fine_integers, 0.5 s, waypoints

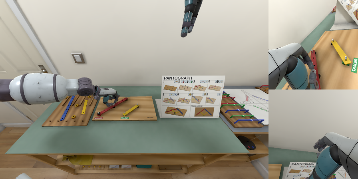R 689 -14 528, 0 0 -100, 99 -11 0, 119, tips 21 -14 152, 30 130 154, 6 130 155. L 591 343 50, 0 -14 -99, -95 32 -5, 3, tips 24 -40 133, 27 -73 136, 8 -55 82. Base. Camera 210 30 570, 72 27 -63, 35 -94 0
68904,-1375,52808,23400,20939,-46,11900,2132,-1362,15190,2994,12960,15360,576,13028,15451,59125,34251,4988,17787,-24905,1714,347,2432,-3984,13342,2709,-7278,13578,842,-5463,8165,0,0,0

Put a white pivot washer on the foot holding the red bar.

68917,-1380,52790,23370,20964,-24,11900,2124,-1353,15192,2996,12954,15362,572,13022,15453,59124,34246,4566,17792,-24888,1721,0,2490,-4459,13151,2778,-6851,13389,840,-5464,8154,13,-7,4
